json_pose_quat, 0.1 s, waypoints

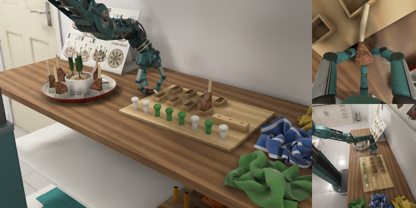R 615 114 882, 2 1 -100, -54 84 -1, 51, tips 0 -31 152, 29 17 152, -32 18 153. Base. Camera -402 -833 1415, 68 61 -40, 66 -75 -1
{"arm": {"position": [0.615, 0.114, 0.882], "rotation": [0.010, -0.282, 0.959, 0.000], "gripper": 0.051, "thumb": [0.000, -0.031, 0.152], "index": [0.029, 0.017, 0.152], "middle": [-0.032, 0.018, 0.153]}, "base": [0.000, 0.000, 0.000]}

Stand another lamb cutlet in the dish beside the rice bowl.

{"arm": {"rotation": [0.011, -0.277, 0.961, 0.001], "gripper": 0.031, "thumb": [0.000, -0.019, 0.149], "index": [0.014, 0.008, 0.147], "middle": [-0.017, 0.010, 0.148]}, "base": [0.000, 0.000, -0.001]}
